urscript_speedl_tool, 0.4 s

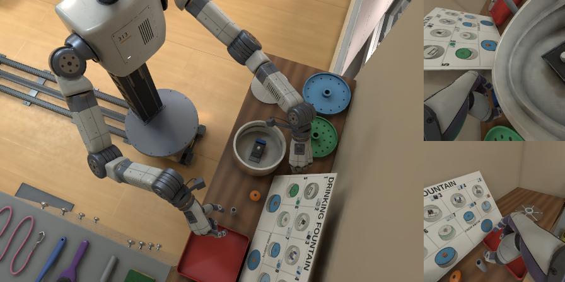R -3 1004 96, 67 74 7, 10 0 -99, 31, tips 15 15 124, 15 79 126, 6 44 74, -10 40 66, -22 39 59. L 275 1139 317, 26 97 -5, 17 0 99, 19, tips 15 -23 124, 15 -69 125, 6 -44 73, -10 -40 64, -21 -39 58. Base. Camera 1177, -3 94 34, 100 4 0

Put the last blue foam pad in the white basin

speedl(in_tool([0.000, 0.000, 0.000, 0.00, 0.00, 0.00]), a=5) # right
rq_move(172) # right
set_thumb([0.000, 0.000, 0.000]) # right
set_index([0.000, 0.000, 0.000]) # right
set_middle([0.000, 0.000, 0.000]) # right
set_ring([0.000, 0.000, 0.000]) # right
set_little([0.000, 0.000, 0.000]) # right
speedl(in_tool([-0.011, 0.001, -0.038, -0.05, 0.00, -0.17]), a=5) # left
rq_move(246) # left
set_thumb([0.000, -0.002, 0.000]) # left
set_index([0.000, 0.000, 0.000]) # left
set_middle([0.000, 0.000, -0.007]) # left
set_ring([0.000, 0.000, -0.007]) # left
set_little([0.000, -0.003, -0.004]) # left
set_base([0.000, 0.000, 0.000])
